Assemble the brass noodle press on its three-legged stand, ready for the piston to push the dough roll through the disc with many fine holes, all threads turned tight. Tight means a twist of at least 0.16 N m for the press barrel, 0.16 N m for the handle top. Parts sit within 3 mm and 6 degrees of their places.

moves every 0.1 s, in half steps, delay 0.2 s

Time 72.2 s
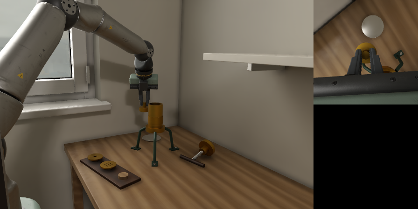C512 R486554504501595531600500498014e434476417

R545430447500502500500
R529462435498504500500
R513490426
R499508442500502500500
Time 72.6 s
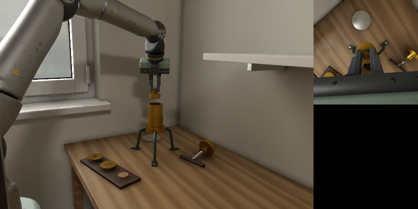C512 R497538493502595531600500495014e436470409

R497514462
R496512482
hold
hold
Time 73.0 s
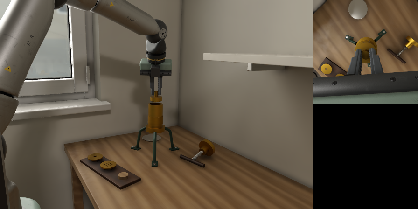C512 R497540482502595531600500494014e434465401

hold
R498502502
R498508502
R500514502
R500516500
R500510500
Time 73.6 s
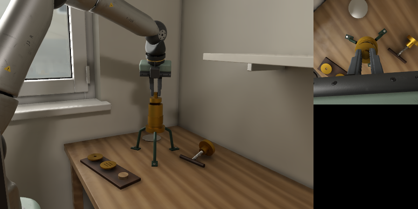C512 R497541482502595530600500494014e434465401

hold
R500500500
hold
R500502500
R500516500
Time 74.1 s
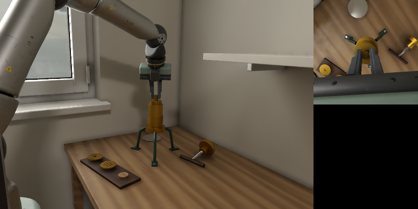C512 R497544482502595531600500494014e434465402

R500532500
R500538500
R500536498
R500526500
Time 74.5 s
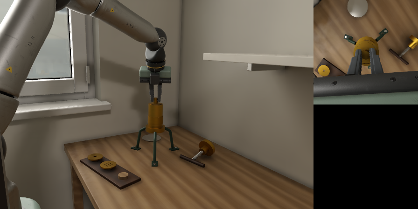C512 R497547482502595531600500494014e434466403

R500514500
R500506500
hold
hold
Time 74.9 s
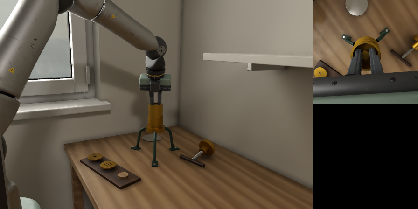C512 R497553482502595531600500494014e435467404

hold
R500500500500500500510
R500500500500500500504
hold
R500498498
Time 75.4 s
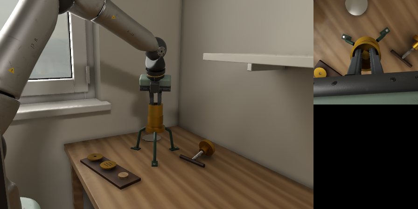C512 R497554482502595531600500494016e435467404

R500500500
hold
hold
hold
R498482500
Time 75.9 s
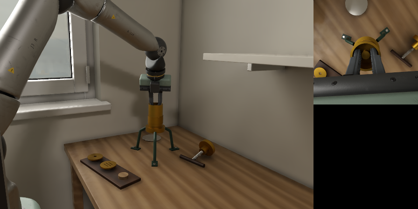C512 R497554482502595531600500494018e435467404

R502464498500498498500
R516456492502486490500
R530460489502472482500
R544476485501460474500
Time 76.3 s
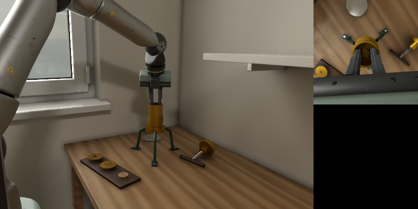C512 R497549482503595531600498496018e435466403

R552492483501454468500
R554502481501450466500
R550504481501448466504
R546514485499450464500
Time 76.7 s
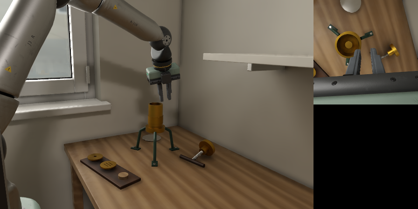C512 R507545478512593534594478526018e436464399

R542522485497450464508e520498482
R536530487493452464500e522500484
R534536489493452462506
R526544493493452462500
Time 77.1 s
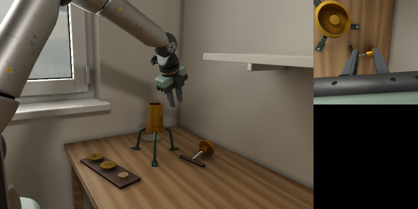C512 R517548475523589539568457559028e440464396

R526548493491454462505
R524550492489454460500
R524550492489454460504
R524548492487456460500
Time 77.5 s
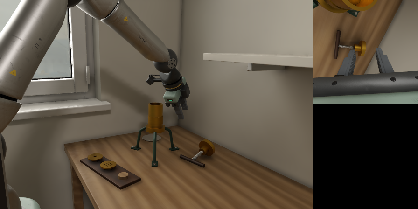C512 R523558473533584543528447580039e445465394

R526548493485458460500
R524550492483458460500
R524550490481460458500
R524548492479462456500
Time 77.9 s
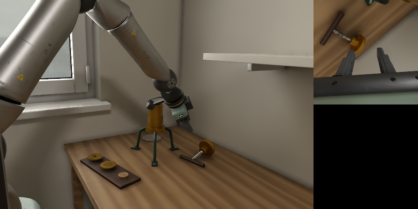C512 R529569471543577548484454588043e453467392

R522548494479462458500
R524546492481464460500
R522544490483466462500
R516534494485472468500
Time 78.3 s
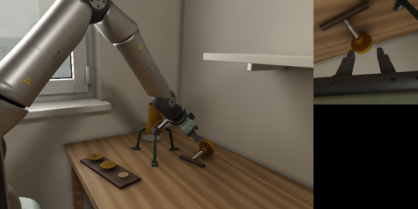C512 R534579470552569551447479582043e458473396

R510522496490482478500
R504510498496492490500
R502504500498498498500
hold
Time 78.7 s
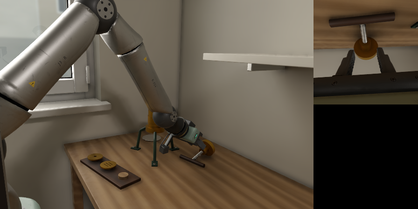C512 R537586469556562554431500572043e461478401

hold
R508508508
R518520516500502500497
R527530527
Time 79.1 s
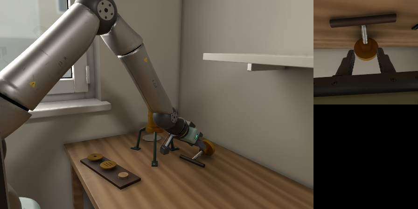C512 R538586469556562554430500572043e461478402

R529532529500502500493
R526530523
R518522516
hold
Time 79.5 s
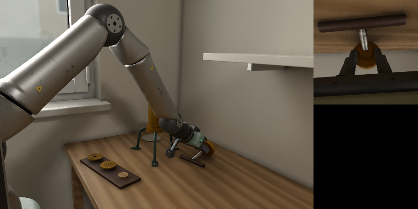C512 R543593475557563553431500573035e465485407

R502502502
R500500500500500500465
hold
hold
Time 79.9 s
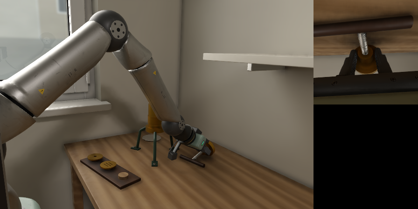C512 R545595476557563553432500573023e467488408

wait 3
R500480500
R500462498502502504500
R494446492512510512500
R488444482522518522500
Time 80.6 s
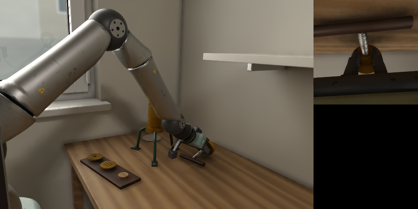C512 R545592476557563553432500573023e466487408

R486450476529522531500
R487462474533526535500
R486468476533528535500
R482468478533528537500
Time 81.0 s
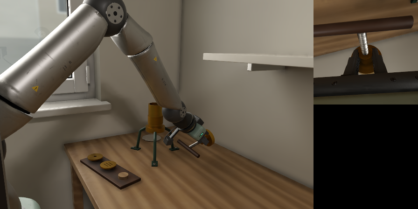C512 R543582472553563556445475580023e467479396

R482468480533528537500
R482468484531528537500
R478468492531528539500
R478466498531528539500
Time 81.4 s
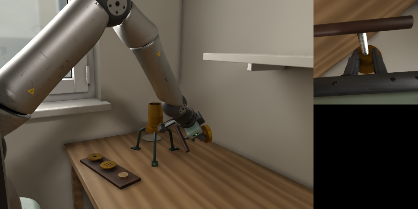C512 R539575467548563561474444578023e471475381

R476466504529526539500
R474466507527526541500
R474466507527528541500
R472464509527528541500
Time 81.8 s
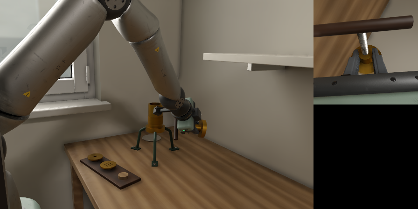C512 R534568467543562565510425565023e472473371

R472464511527528541500
R474466511527528541500
R474466509525528541500
R474464509525528543500
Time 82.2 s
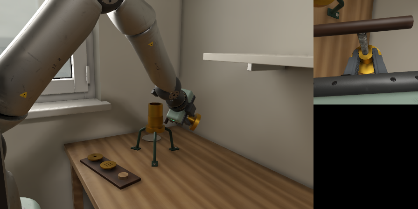C512 R528560469538561569547423543023e471471365

R472464509523528542500
R474466509523528542500
R472464509521528544500
R472464507521528544500
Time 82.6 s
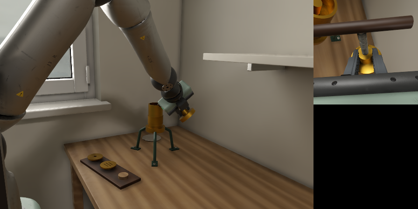C512 R523554471535560572573435519023e469468361

R472466509519528544500
R474466509519528544500
R474464511521528542500
R476466510519526540500
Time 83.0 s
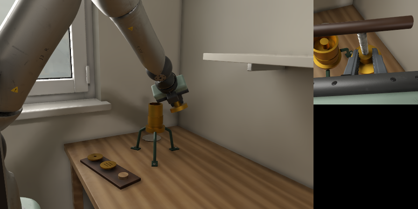C512 R516545473530560575594467489023e463465360

R482472506515520534500
R486480506512514524500
R492490502506508512500
hold
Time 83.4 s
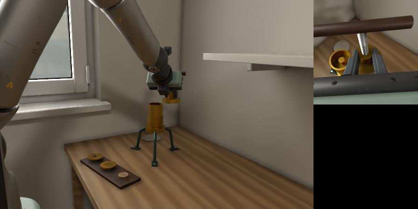C512 R511539475526558577595497470023e458462360

hold
hold
R488502506
R472506515
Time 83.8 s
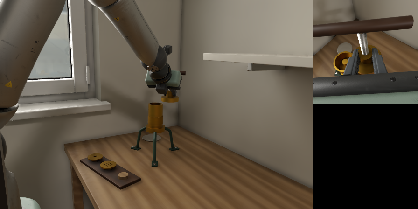C512 R510538475526558577595500468023e457461360

R455510525
R449512527
R453510525
R468508517
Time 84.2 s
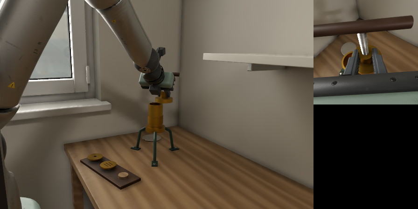C512 R503540479526558577595500468023e457461361

R484508508
R494508502
R500510500
R502508500
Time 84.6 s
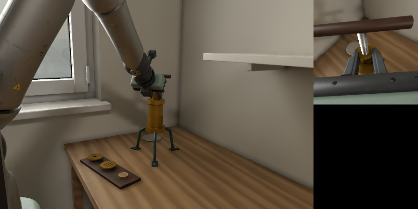C512 R497542482526558577595500468023e459463362

R500504500
R502500498502502500500
hold
hold
R500498500500500500500
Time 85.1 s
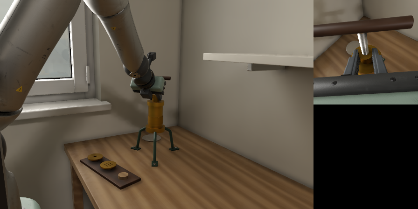C512 R497544483526558577595500468023e462464362

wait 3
R500500498500500500520
hold
R500500500
hold
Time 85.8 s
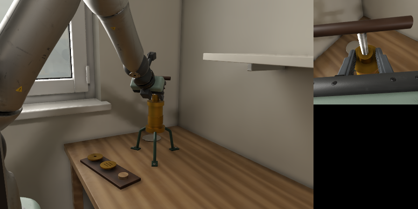C512 R497544482526558577595500468043e462464362

hold
hold
R496492486
R493480470500502500490
R491462462500510500500
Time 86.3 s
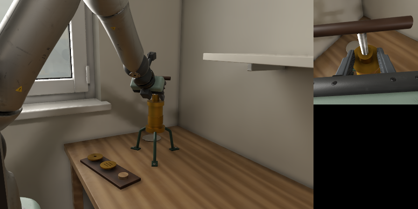C512 R497544483526558577595500468043e462464362

R493452464500518500483
R494460478500518500500
R500472492500516500500
R504486500498516500500
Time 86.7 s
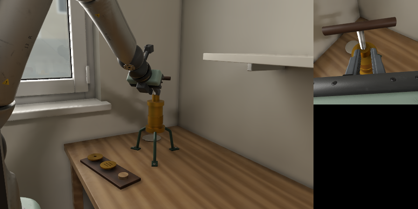C512 R496536475532557575592500461016e449457358

R500484500498516500500
R500476500502516500491e435488529
R502476500502516498500e448492521
R498480502500516498500e464496513
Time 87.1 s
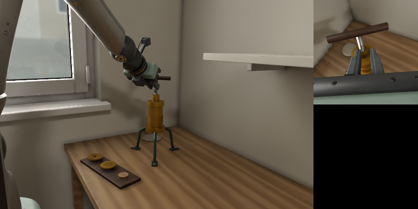C512 R496532474541558571587500450016e434453364

R496486502498514500500e478498506
R496488500498516502495e488498502
R490488506500522500500e492498504
R480486512500530500500
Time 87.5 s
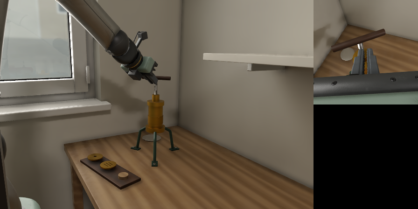C512 R495527475549557566581500441005e425452367

R476490514500530500500
R478496514500524500500
R484500516500514500500
R488502522
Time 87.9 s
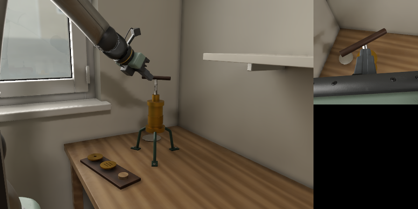C512 R492524476560558555567500426000e424452369

R493500530
R497500538
R507502544
R521502548
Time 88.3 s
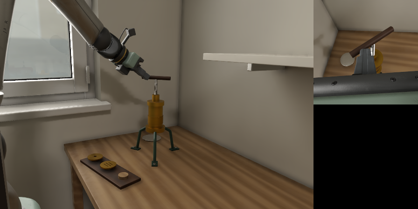C512 R489524481564558551563500422000e426453373

R537502543
R547502533
R554502515
R558500499
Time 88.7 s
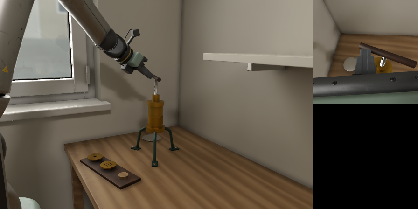C512 R493524491564558551563500422000e433456380

R554500481
R547500465
R533500451
R517500444
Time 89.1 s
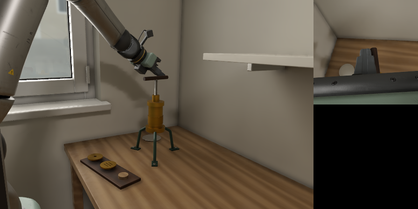C512 R505525491563558551563500422000e438457382

R499502444
R483502446
R467502455
R455502467
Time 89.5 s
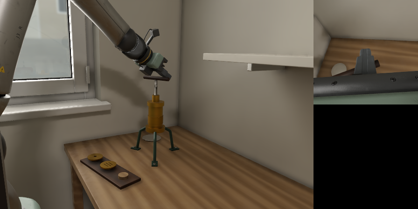C512 R509525480564557552563500422000e434455376

R448502485
R444502499
R446502517
R451502533
